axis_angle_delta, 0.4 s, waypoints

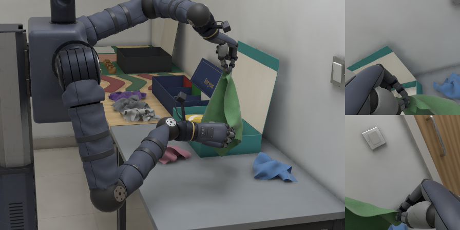R 557 -77 988, 76 54 -35, 62 -76 17, 0, tips 14 41 126, 17 50 125, 6 45 63, -10 43 56, -22 42 51. L 578 35 1167, 11 5 -99, -91 -41 -12, 0, tips 16 -42 123, 16 -54 124, 7 -45 63, -10 -43 56, -22 -42 51. Base. Camera -38 -1567 1556, 25 92 -31, 97 -25 2

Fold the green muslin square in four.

right position: 0.6 -2.4 1.9; rotation: -0.79 0.26 0.55 12.4; thumb: 0.4 2.2 -0.8; index: 0.4 -1.9 -0.8; middle: 0.0 0.0 0.1; ring: 0.0 0.0 0.0; little: 0.1 -0.1 0.1
left position: 0.4 0.2 0.0; rotation: 0.03 -0.10 -0.99 8.8; gripper: 0.0; thumb: 0.1 -1.2 -0.5; index: 0.2 1.2 -0.5; middle: 0.0 0.1 0.1; ring: 0.0 0.0 0.0; little: 0.0 0.0 0.0
base: 0.0 0.0 0.0
